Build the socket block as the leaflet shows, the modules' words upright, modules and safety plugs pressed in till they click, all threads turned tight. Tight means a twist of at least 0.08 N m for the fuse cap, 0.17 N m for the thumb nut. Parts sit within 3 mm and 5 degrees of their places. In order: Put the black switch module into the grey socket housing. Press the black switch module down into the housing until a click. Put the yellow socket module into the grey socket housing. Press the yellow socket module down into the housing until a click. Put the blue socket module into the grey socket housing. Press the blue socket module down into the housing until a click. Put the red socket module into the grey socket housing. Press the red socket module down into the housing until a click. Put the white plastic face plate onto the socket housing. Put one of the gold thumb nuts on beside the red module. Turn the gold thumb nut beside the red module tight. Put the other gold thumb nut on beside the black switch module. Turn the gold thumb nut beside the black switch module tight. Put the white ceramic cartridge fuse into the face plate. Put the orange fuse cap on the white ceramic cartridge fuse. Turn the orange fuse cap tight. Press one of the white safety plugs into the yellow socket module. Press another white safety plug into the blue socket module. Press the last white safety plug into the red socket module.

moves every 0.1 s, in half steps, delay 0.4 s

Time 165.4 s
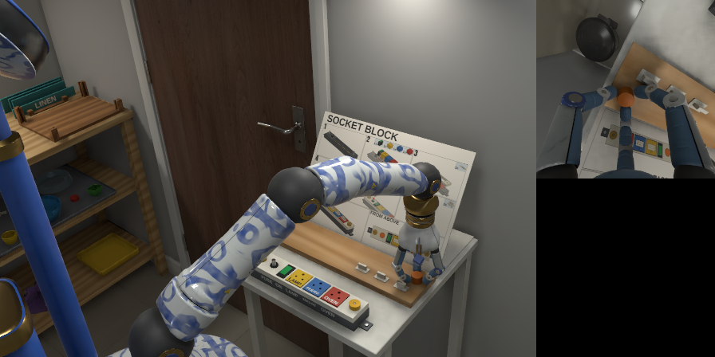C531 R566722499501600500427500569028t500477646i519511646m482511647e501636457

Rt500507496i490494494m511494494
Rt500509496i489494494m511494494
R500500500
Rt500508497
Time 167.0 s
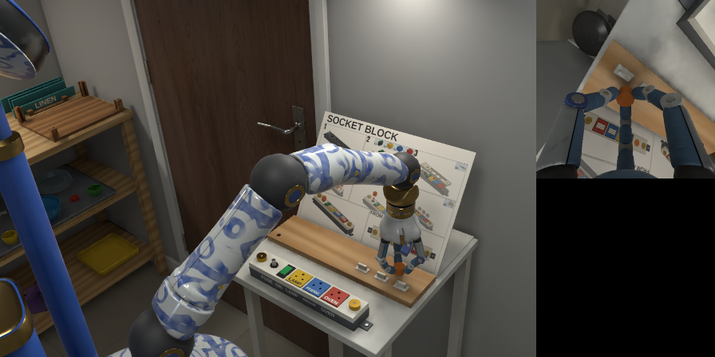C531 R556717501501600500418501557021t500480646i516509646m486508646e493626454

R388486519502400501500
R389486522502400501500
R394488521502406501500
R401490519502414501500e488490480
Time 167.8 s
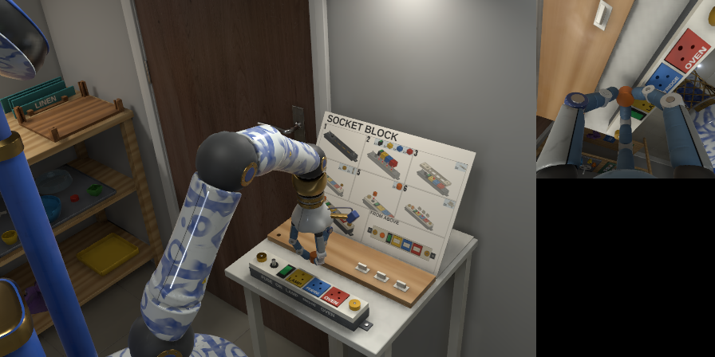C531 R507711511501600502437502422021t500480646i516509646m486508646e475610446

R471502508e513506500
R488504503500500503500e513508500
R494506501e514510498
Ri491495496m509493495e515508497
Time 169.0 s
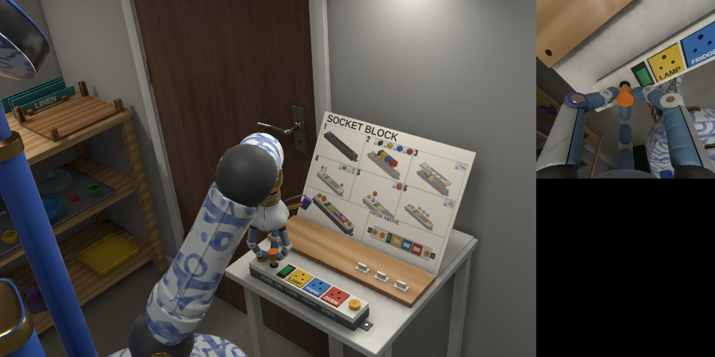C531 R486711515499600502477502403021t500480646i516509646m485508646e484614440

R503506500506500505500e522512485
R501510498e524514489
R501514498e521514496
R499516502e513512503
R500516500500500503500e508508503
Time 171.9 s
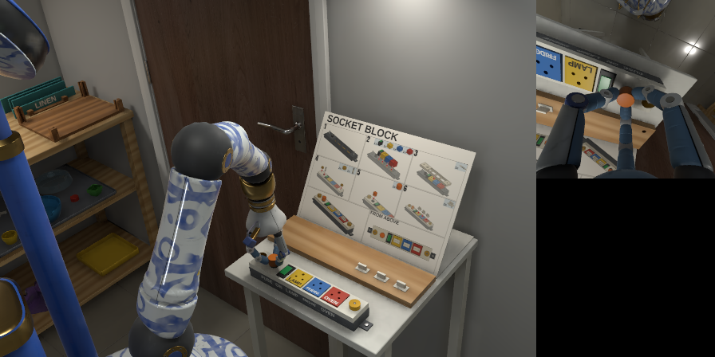C531 R486715515508600500448504585020t500481646i516509646m486509646e466607450

R500498500500616500500
R500498500500616500500
R501498498500616500500
R501498498500618500500
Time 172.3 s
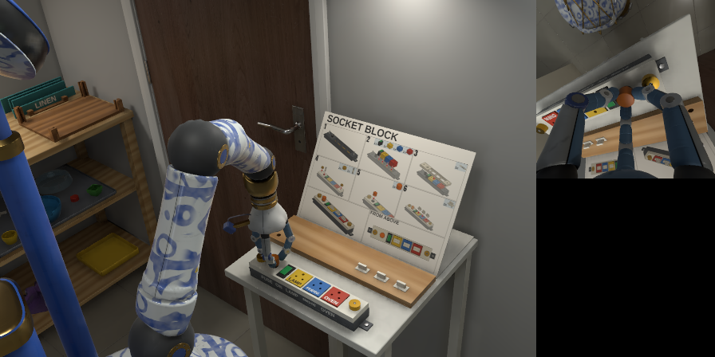C531 R486715515505600495529504595020t500481646i516509646m486509646e464608454

R501498498500618497500
R501498498498616499500
R500498500500614500500
R501498498501616498500
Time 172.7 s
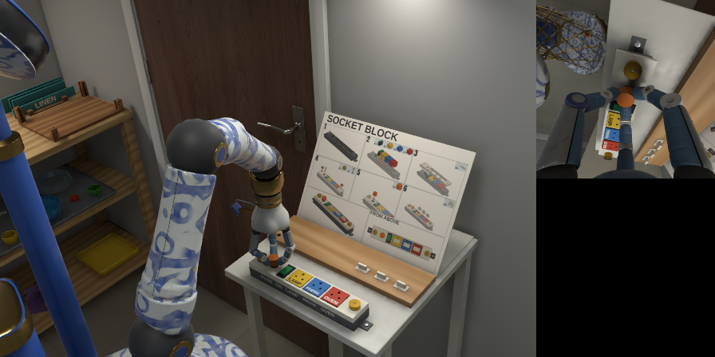C531 R486716515499600493591504542020t500481646i516509646m485508646e463608456

R500498497501618498500
R498498499500616500500
R500498500500616500500i489494495
R500498500500616500500
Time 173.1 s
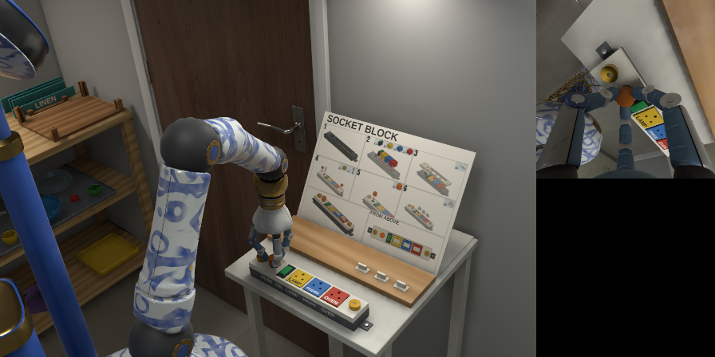C531 R486716515494600496592504460020t500481646i516509646m485508646e460608456

R501498498500600500500t500505498i494497498m506496497
R501498498498572499500t500499500i500499500m501500500
R501498498498548499500i501500500m499500500
R500500500500540500500t500498500i502500500m499501500
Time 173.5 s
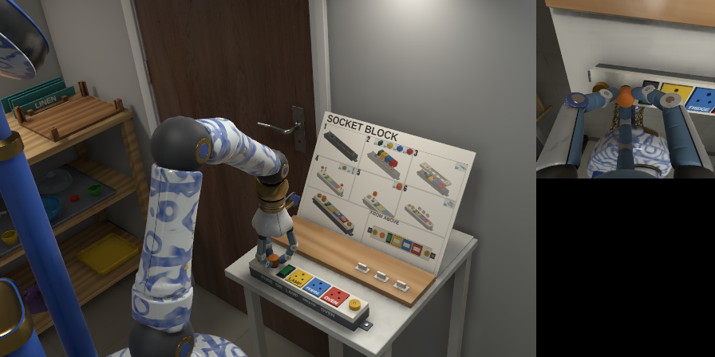C531 R485716515494600503530504405020t500481646i516509646m485508646e456607455

R498500499500540500500i502501499m499501499
R498500499500540500500t500498499i503502499m498501499e482500506
R500500500500526500500t500497500i502502500
R500500500500510500500t500498500e487502507
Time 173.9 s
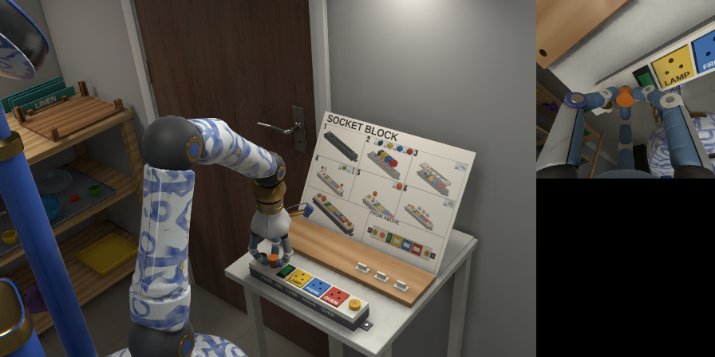C531 R485715515496600506478505403022t500480646i517509646m484509647e454606455

Ri501501501m496502501
Ri502501500m497502500
R500498500498498499500i502501500
R500496503495478496500t500499501
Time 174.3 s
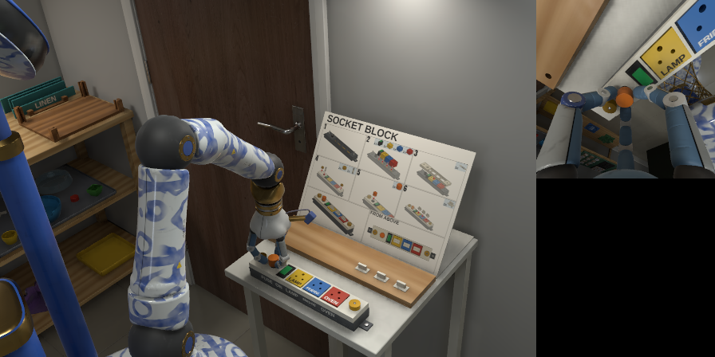C531 R485716515498600507450505413028t500477646i519510645m482510646e451606455

R499492504488450493500i501501501
R500494503489420494500
R500498500495398496500
R501498498500388500500
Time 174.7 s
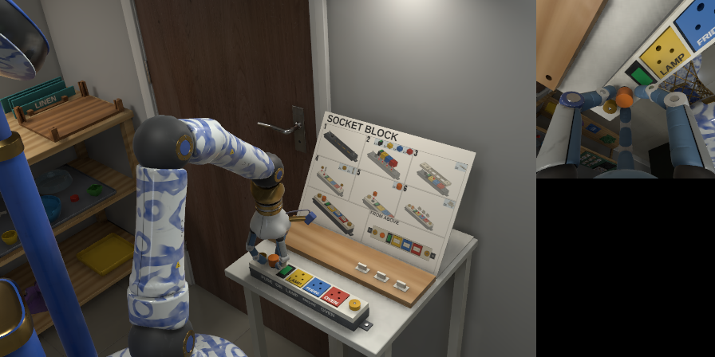C531 R485715515498600507450505414032t500476646i521512646m479512646e450606456

R500498500500384500500
R500500500500384500500
R500500500500384500500
R500500500502384501500
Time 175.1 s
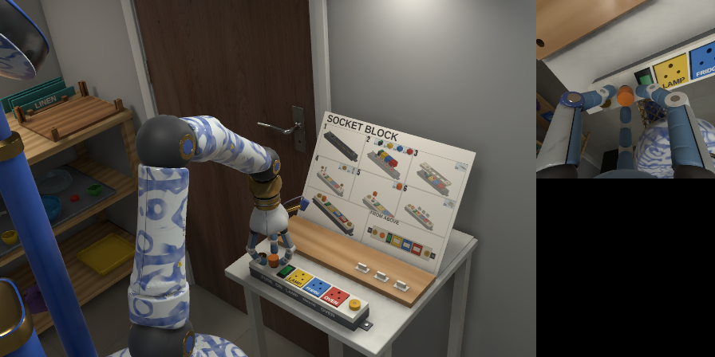C531 R485715515501600500500500400034t500475647i522513647m479512646e451606457

R500500500499384502500
R500500500499384502500
R500500500500384500500
R501500498502384501500
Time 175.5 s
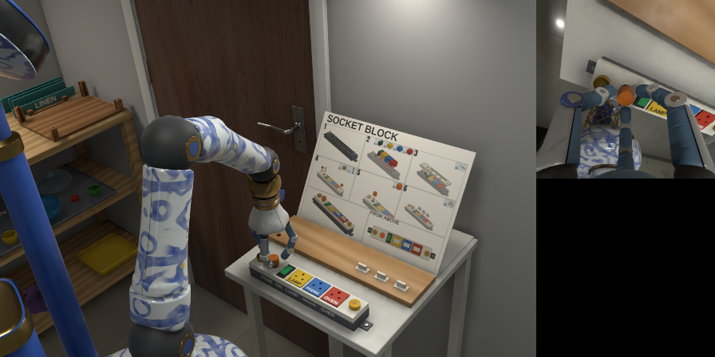C531 R485714515501600500575499434034t500475647i522513647m479512646e453606456

R501498498500384500500
R500500500500384500500
R500500500499384502500
R500500500499386502500
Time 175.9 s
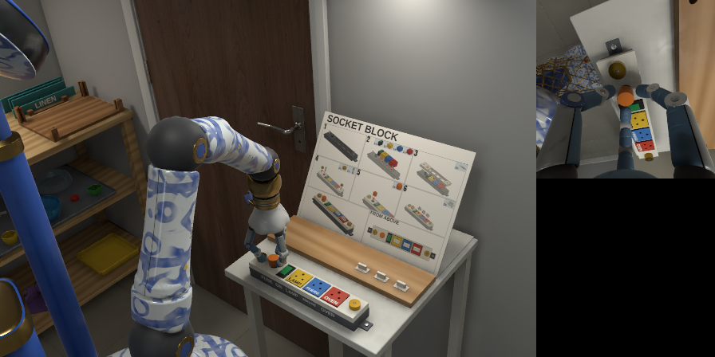C531 R485714515501600500599499512034t500475647i522513647m479512646e456606455

R500498500500384500500
R500498500500384500500
R500500500500384500500
R502500501500384500500
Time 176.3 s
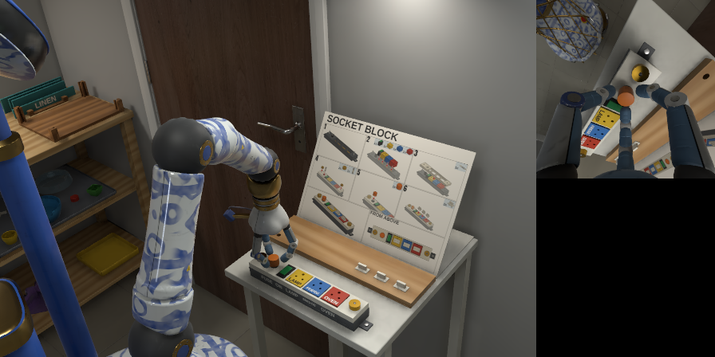C531 R486714515501600500557499582034t500475647i522513647m479512646e458606453

R500500500500384500500
R500500500500384500500
R501500498499384502500
R501500498499384502500
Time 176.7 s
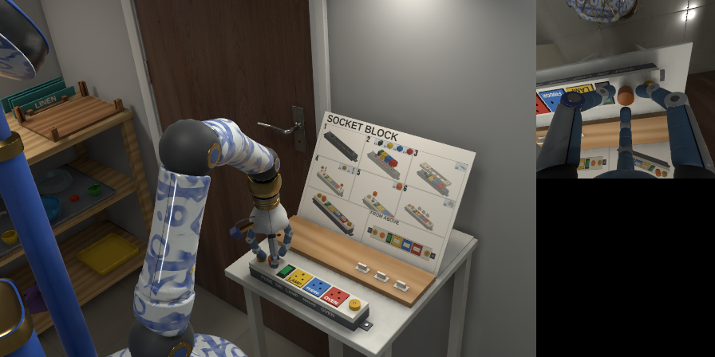C531 R486714515501600500476500597034t500475647i522513647m479512646e461607452

R500500500500384500500
R498500499500384500500
R498500499500384500500
R500500500500382500500
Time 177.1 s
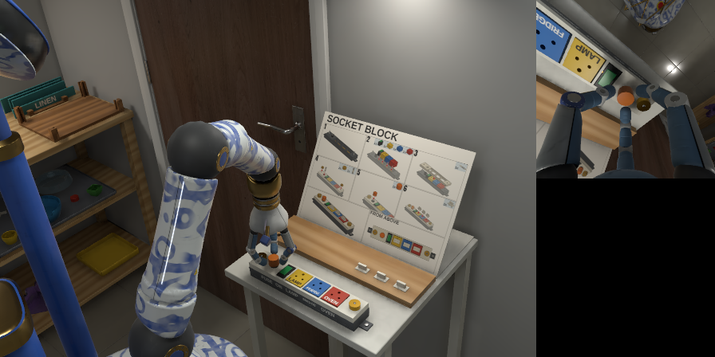C531 R486715515501600500412501547034t500475647i522513647m479512646e465607450

R500500500502384501500t500502500i498499500m501500500
R500502500502384501500t500505500i495497500m504498500
R501504498500386500500t500505500e542516485
R500502500500422500500t500505500i495497500m504498500
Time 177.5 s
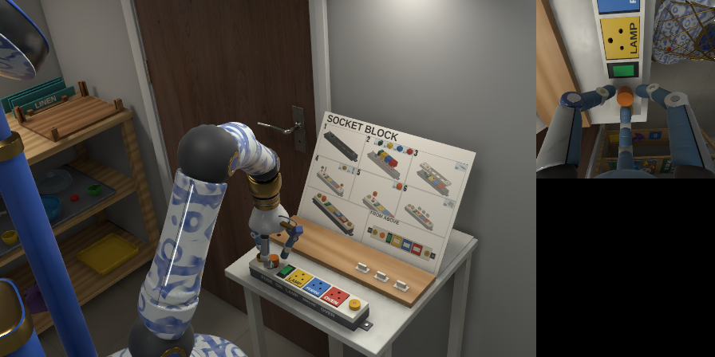C531 R486715515501600500406501466034t500475647i522513647m479512646e469608448

R502500501500468500500t500505500i495497500m504498500
R500500500500494500500t500500499i495497500m504498501
Rt500502499i497498499m502499499
R498500499500502500500t500506497i492495495m507496496
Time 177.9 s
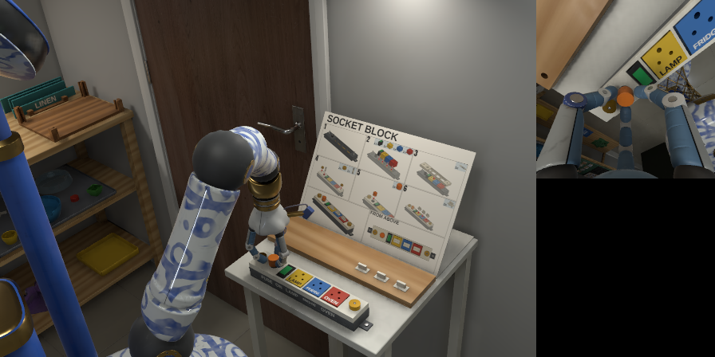C531 R486715515501600500463500407027t500479647i519511647m481511646e476611446

R500500500500522500500t500511496i488493493m511493493
R500500500500550500500t500512495i486492492m513492493
R500498500500580500500
R499498502500602500500
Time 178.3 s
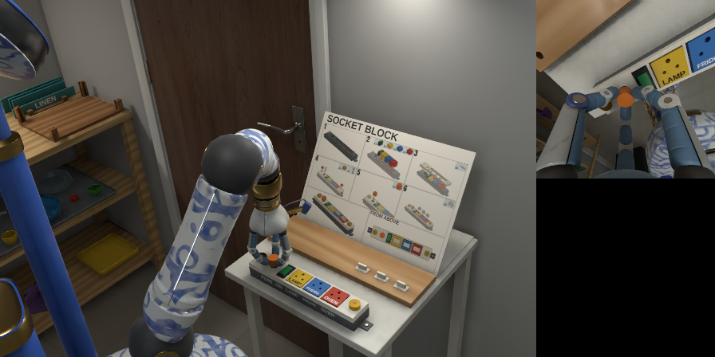C531 R486715515501600500477500403023t500480647i516509648m483510648e478612445

R500498500500612500500
R500498500500616500500
R500498500500616500500
R500498500500616500500
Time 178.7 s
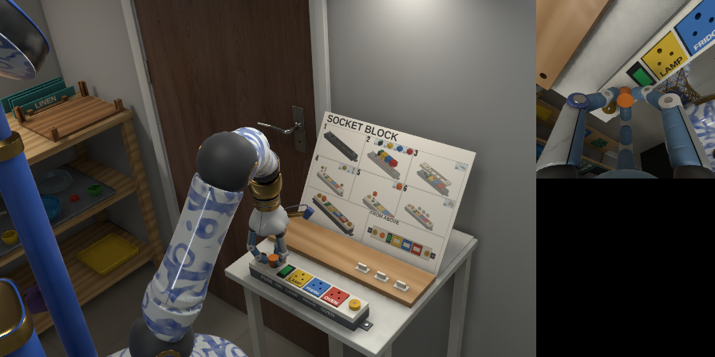C531 R486715515501600500455500411021t500481646i516509647m484510646e475610446

R500498500498616499500
R500500500498618499500
R500500500500616500500
R500498500500616500500
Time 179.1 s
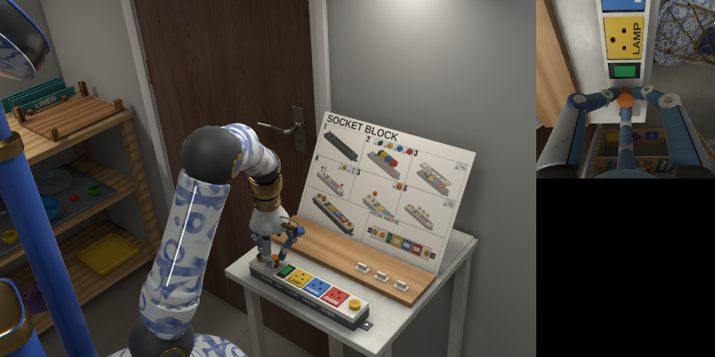C531 R486715515501600500402501482021t500482646i516509647m484510646e469608449

R500498500500616500500
R500498500500618500500
R500500500500616500500
R500500500500616500500
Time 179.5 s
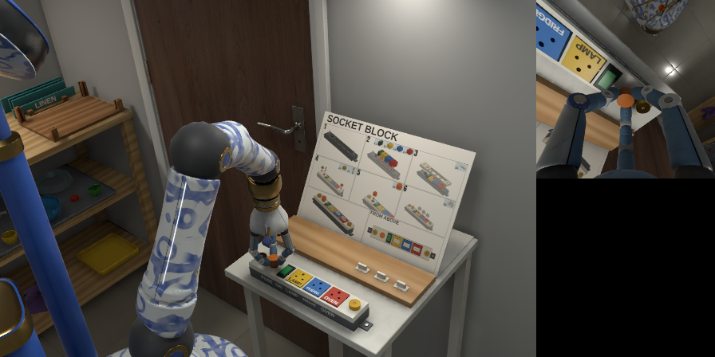C531 R486715515501600500421501561021t500482646i516509647m484510646e465607451

R500498500500616500500
R501498498500616500500
R501500498500616500500i485493492m511491493
R500500500500616500500
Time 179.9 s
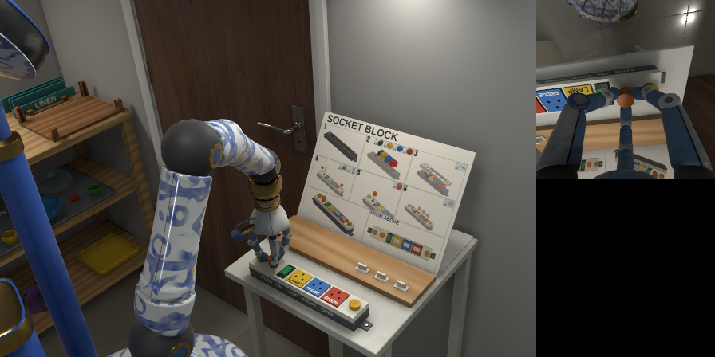C531 R486715515501600500483500599021t500482646i516508647m484510646e461607452

R500498500500616500500
R501498498498616499500
R501498498498616499500
R501498498500616500500
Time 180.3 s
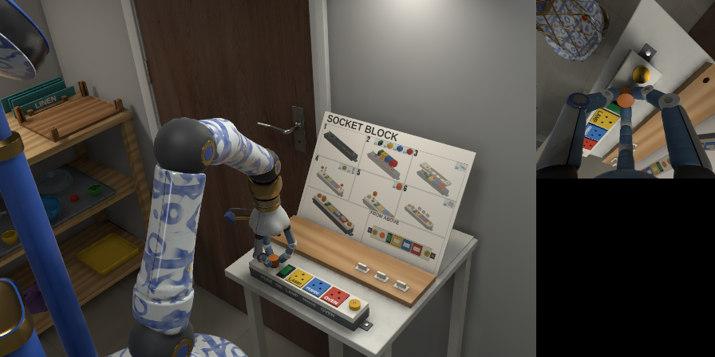C531 R485715515500600501562499578021t500482646i516508647m484510646e458607454

R500498497501616498500
R498498499500616500500
R498498499500616500500
R498498499498616499500
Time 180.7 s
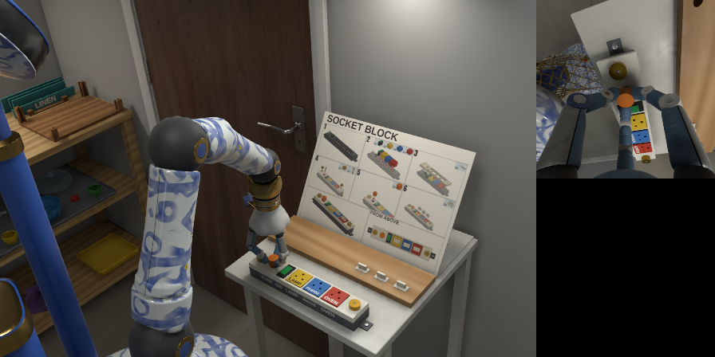C531 R486715515501600500600499495020t500482646i515509647m484509646e456607456

R498498499498616499500
R498498499500614500500t500509496i488494494m510494495
R498498499500594500500t500504498i495497497m504497498
R500498500500568500500t500499500i501500500m499500500
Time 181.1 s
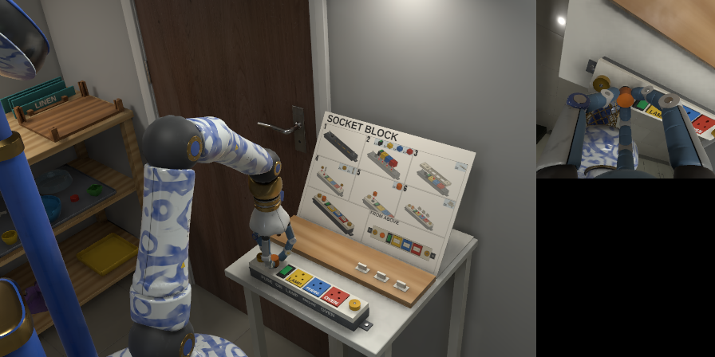C531 R486715515500600501570500429021t500482646i515509646m483509646e453606457

R500498500500552500500t500499500i501501500m499500500
R500500500498548499500t500498500i501501500m498501500
R498500499498544499500t500498500i501501500m498501500e471504518
R500500500500528500500t500496500i503502500m496502500
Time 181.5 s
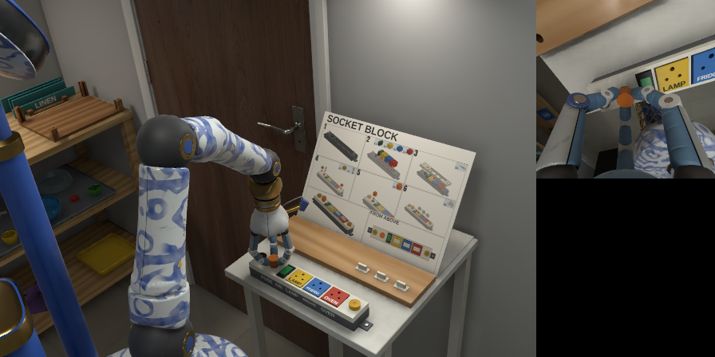C531 R486715515500600501489501401021t500481647i516509647m483509646e450607458

hold
R503500500500502500500m499500500
Ri502502500m500501500
hold
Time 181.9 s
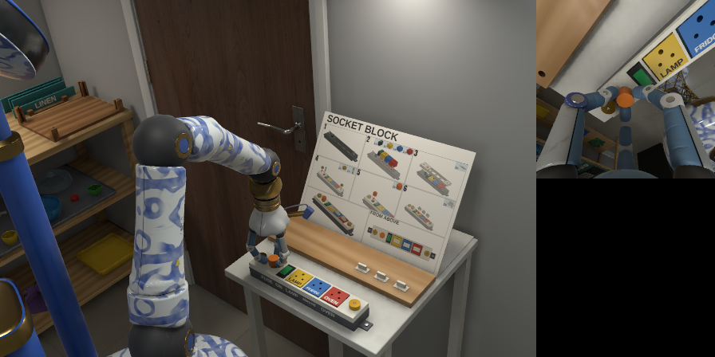C531 R486715515500600500454500411026t500479647i518510647m481510646e447607460

R500498500500496500500
R500496500500472500500m499500501
R500494500500444500500
R501494498500416500500
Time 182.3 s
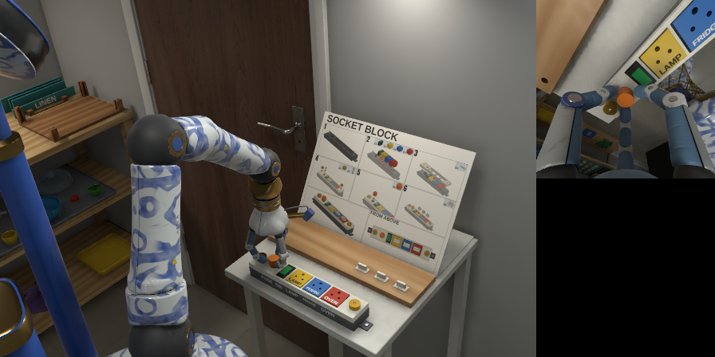C531 R485715515500600500450500414032t500476647i520512647m479511646e446607461

R501498498500396500500
R500500500500386500500
R500500500500384500500
R500498500502384501500
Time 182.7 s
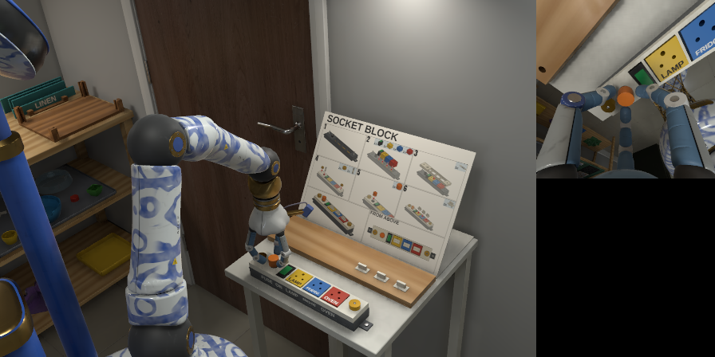C531 R485715515500600500468500405033t500476647i521513647m478512647e447607460

R500498500502384501500
R500500500500384500500
R501500498500384500500
R500500500499384502500
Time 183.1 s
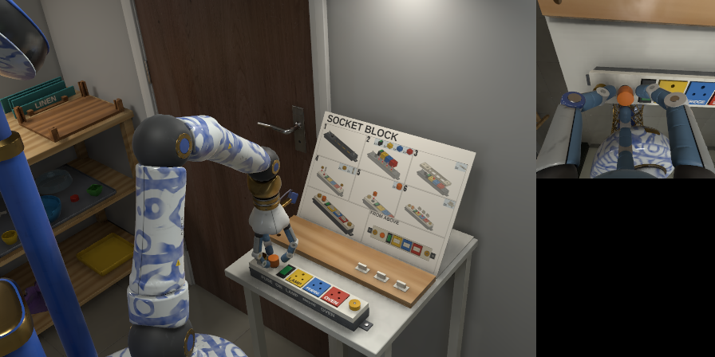C531 R486715515501600500545500411033t500476647i521513647m478512647e449606458

R500500500499384502500
R500500500500384500500e505500497
R501500498500384500500
R498498499500384500500
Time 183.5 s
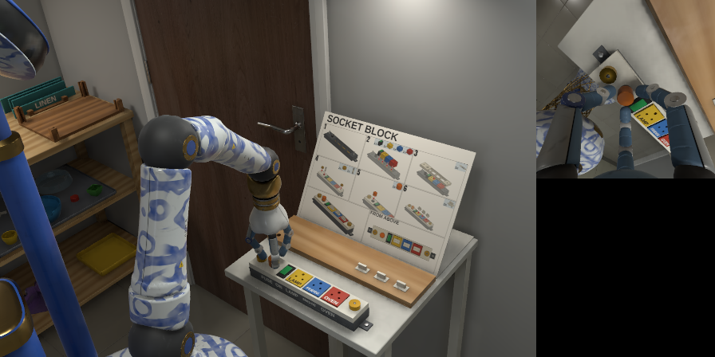C531 R486714515501600501597499474033t500476647i521513647m478512647e452606456

R500500500500384500500
R500500500500384500500
R500500500499384502500
R500500500499384502500
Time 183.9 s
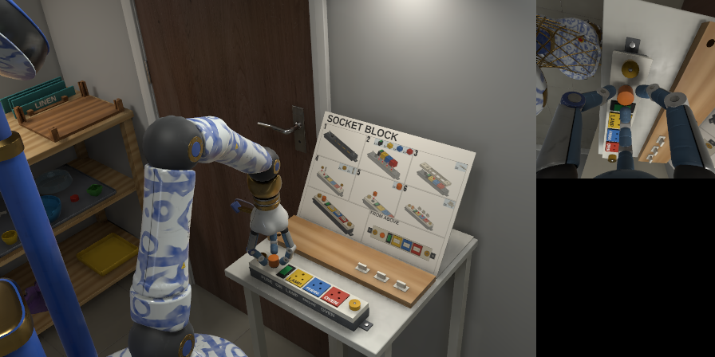C531 R486714515501600500589499546033t500476647i521513647m478512647e454606455

R500500500500384500500
R500498500500384500500
R500498500500384500500
R500500500500384500500
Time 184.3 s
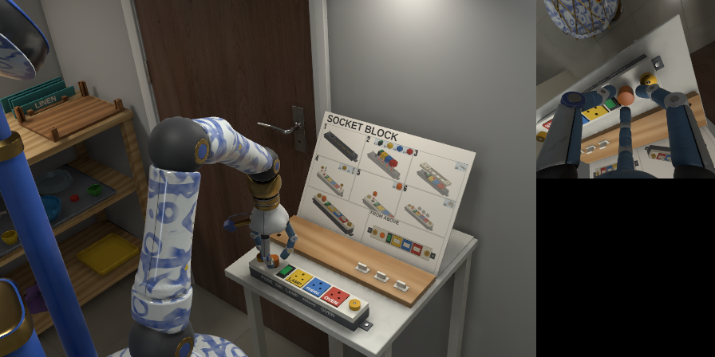C531 R486714515501600500514500599033t500476647i521513647m478512647e457606454

R500500500500384500500
R500500500500384500500
R500500500500384500500
R501500498500384500500
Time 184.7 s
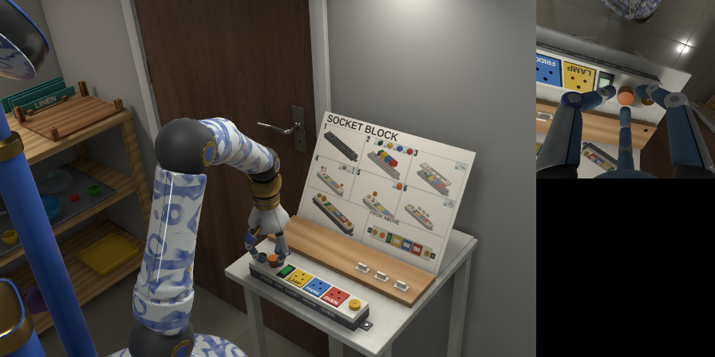C531 R486714515501600500436501576033t500476647i521513647m478512647e459607453

R500500500499384502500
R500500500499384502500
R500502500500386500500t500503500i497498500m504498500e512502494
R500502497502404501500t500505500i495497500m505497500
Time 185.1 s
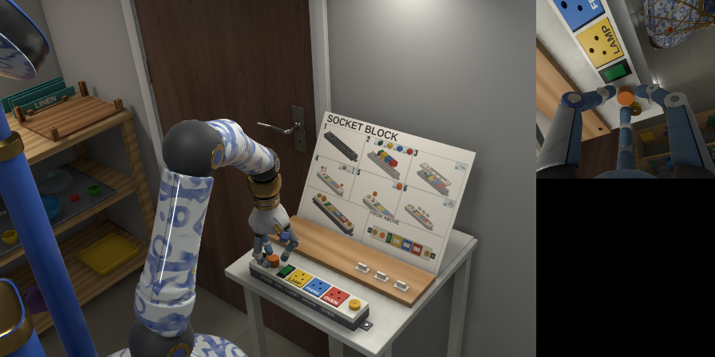C531 R486715515501600500400501502033t500476647i521513647m478512647e463607451

R498502499502420501500t500505500m506497500
R501504498500430500500t500505500i495497500m506497500e540512485
R500502500500450500500t500501500i495497500m506497500e553516481
R502500501500476500500t500504498i496497498m505498498
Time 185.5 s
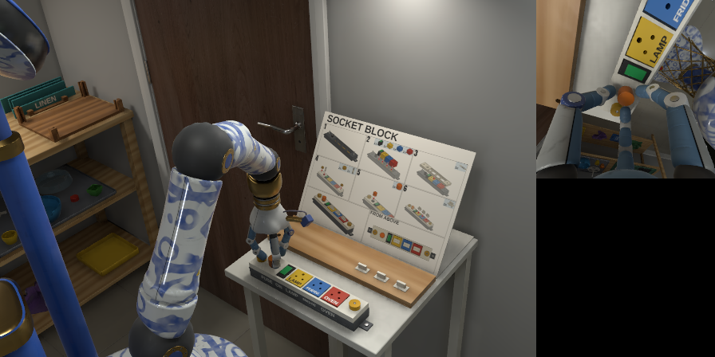C531 R486715515501600500431501428033t500476647i521513647m479512647e466608450

R500500500t500510496i489493494m512494493
Rt500512494i487491491m516492490
Rt500511495i487491492m514492492
R500498500500518500500e507504495
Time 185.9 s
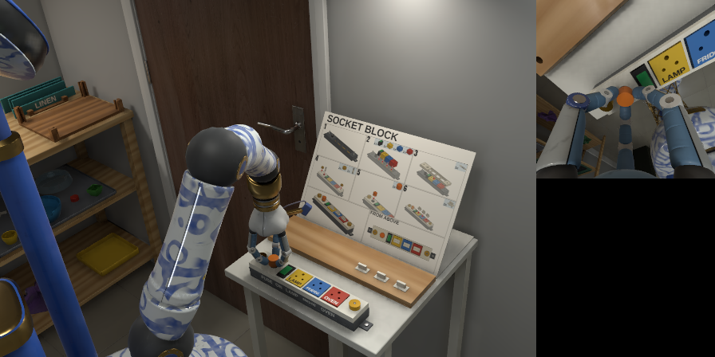C531 R486715515501600500475500403023t500480647i517510648m483509648e473610447

R500498500500544500500
R500498500500572500500
R500498500500594500500t500511495i486493493m515491492
R500500500500606500500t500513494i484492491m516490490
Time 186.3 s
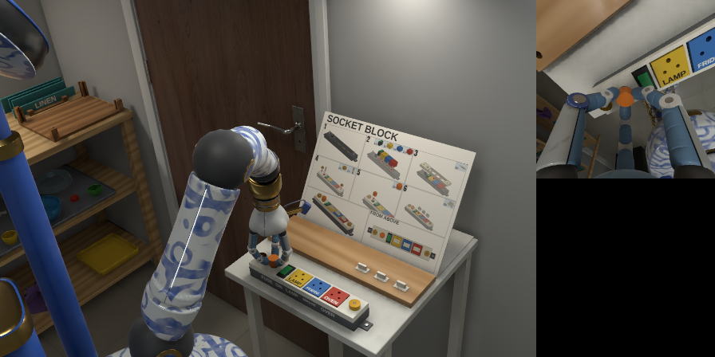C531 R486716515501600500478500403020t500481646i516509646m484508647e474610447

R500498500500610500500t500514493i482491490m518489489
R500498500500610500500t500515493i481490489m519488488
R501498498500610500500
R500498500500610500500
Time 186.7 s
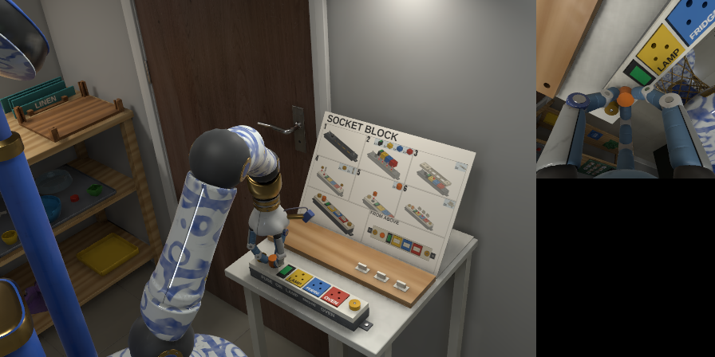C531 R486716515501600500436500424020t500481646i516509646m485509647e472610448

R500498500498608499500
R500498500498608499500
R501498498500610500500
R501498498500610500500
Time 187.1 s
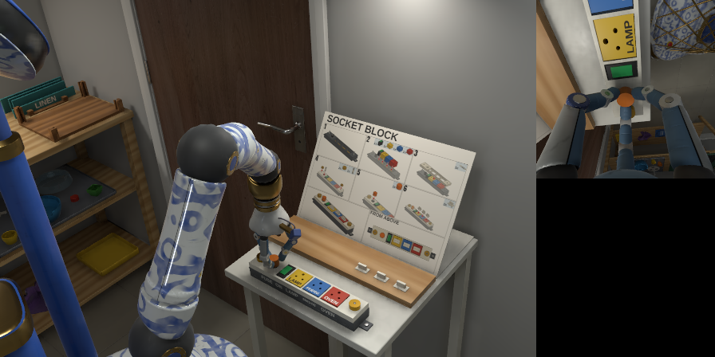C531 R486716515500600501400501493020t500482646i516509646m485509647e467608449

R500498500500610500500
R500498500500610500500
R500498500500608500500
R500498500500608500500
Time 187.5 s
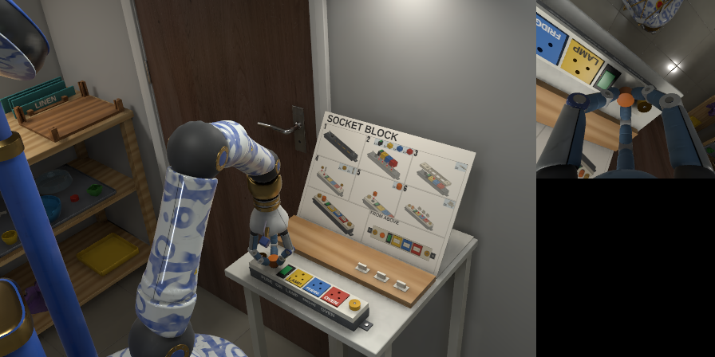C531 R486715515501600500425500566020t500482646i516509646m485509647e464607451

R501498498500610500500
R500498500500610500500m518487489
R500498500500610500500
R500498500500610500500
